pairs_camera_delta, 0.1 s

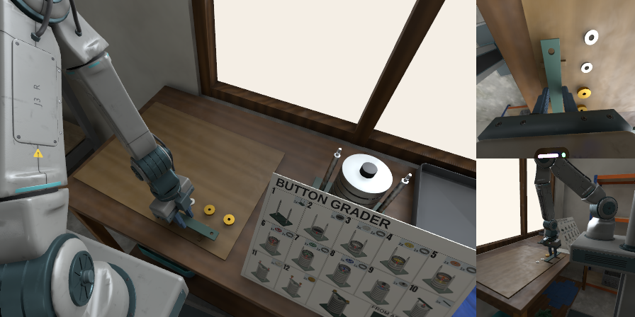R -144 164 767, 20 69 69, 47 -69 56, 25. Base. Camera 753, 2 -62 -78

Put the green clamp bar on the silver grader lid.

position x=+0 y=-30 z=-38 rotation rx=+0.1 ry=+0.0 rz=+0.1 grip=-10 | base forward=+0 left=+0 turn_left=+0.0
